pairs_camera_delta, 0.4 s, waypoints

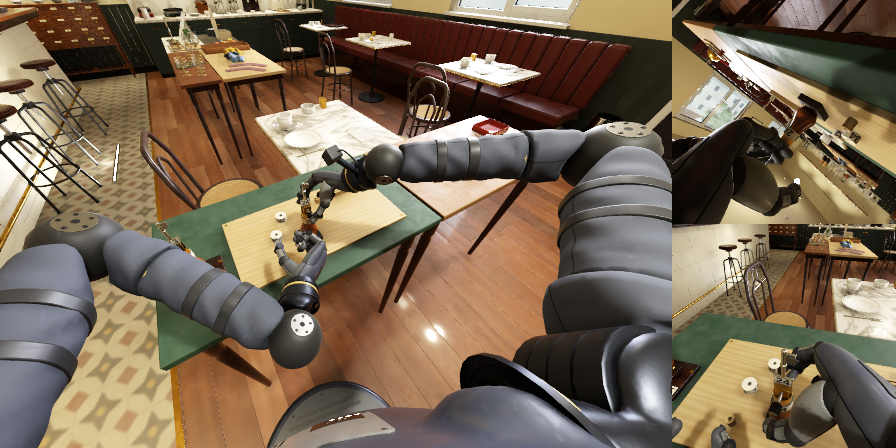R -68 -37 552, -51 74 44, -44 -67 60, 56, tips 15 12 124, 24 82 125, 6 82 126, -10 41 66, -21 39 59. L -102 37 489, -62 -57 54, -74 20 -64, 31, tips 15 -24 124, 24 -70 125, 6 -70 125, -10 -40 66, -21 -39 59. Base. Camera 1336, 0 -67 -74

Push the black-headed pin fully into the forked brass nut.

R: position x=+0 y=-1 z=+1 rotation rx=-0.2 ry=+0.2 rz=-0.2 grip=-14 thumb thumb_x=+0 thumb_y=+7 thumb_z=+0 index index_x=+0 index_y=-8 index_z=+0 middle middle_x=+0 middle_y=-10 middle_z=+0 ring ring_x=+0 ring_y=+0 ring_z=-1 little little_x=+0 little_y=+0 little_z=+0 | L: position x=+0 y=+0 z=+0 grip=+1 thumb thumb_x=+0 thumb_y=+0 thumb_z=+0 index index_x=+0 index_y=+0 index_z=+0 middle middle_x=+0 middle_y=-1 middle_z=+0 ring ring_x=+0 ring_y=+0 ring_z=+0 little little_x=+0 little_y=+0 little_z=-1 | base forward=+0 left=+0 turn_left=+0.0
